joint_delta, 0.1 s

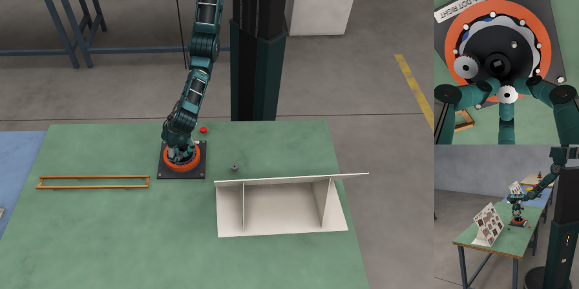R joints -35 32 47 -32 -104 -52, 458 194 877, 1 0 -100, 7 100 0, 18, tips 0 -17 152, 15 9 152, -15 9 152. Torso joints 825. Base. Camera 833 886 1859, -40 -50 -77, -75 66 -4

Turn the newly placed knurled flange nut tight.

R530574360627465732486t500513494i484491491m516491491 B500500500
